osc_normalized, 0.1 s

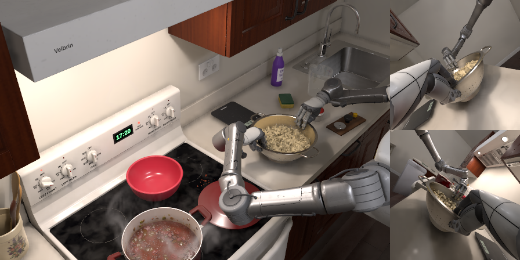R 568 -258 86, 8 49 -87, 14 86 50, 0, tips 17 42 133, 25 55 134, 6 55 135, -11 58 132. L 609 -8 87, -8 -49 -87, 14 86 -50, 0, tips 17 -44 133, 25 -56 136, 6 -56 135, -11 -59 132. Base. Camera -196 1196 1248, 57 -57 -60, -71 -70 -1

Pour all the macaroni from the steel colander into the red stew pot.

[0.000, 0.000, 0.000, 0.000, 0.000, 0.000, 0.99, 0.001, 0.006, -0.003, 0.000, 0.000, 0.000, 0.000, 0.000, 0.000, 0.000, 0.000, 0.000, 0.000, 0.000, 0.000, 0.000, 0.000, 0.000, 1.00, 0.001, 0.007, 0.003, 0.000, 0.000, 0.000, 0.000, 0.000, 0.000, 0.000, 0.000, 0.000, 0.000, 0.000, 0.000]
